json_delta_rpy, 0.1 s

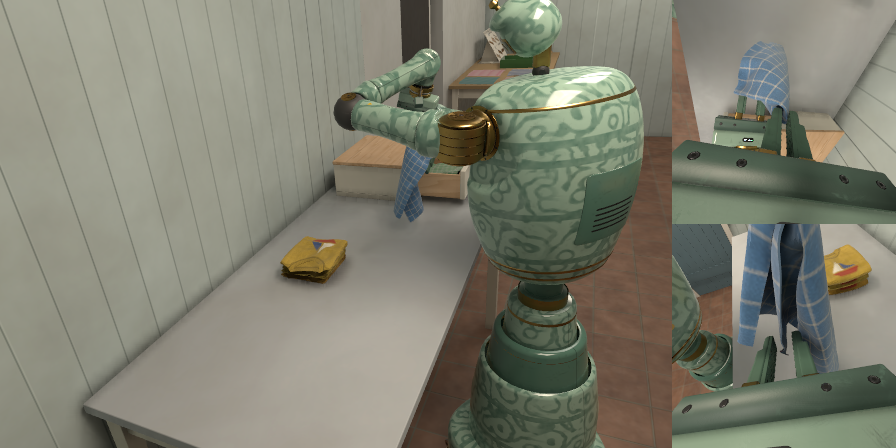R 451 48 1001, -43 70 -57, 85 52 0, 21. L 465 74 1127, 29 5 -96, 76 59 26, 8. Base. Camera -762 970 1558, 81 -40 -43, -48 -87 -9

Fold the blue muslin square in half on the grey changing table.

{"right": {"grip": 0.09}, "left": {"grip": 0.04}}
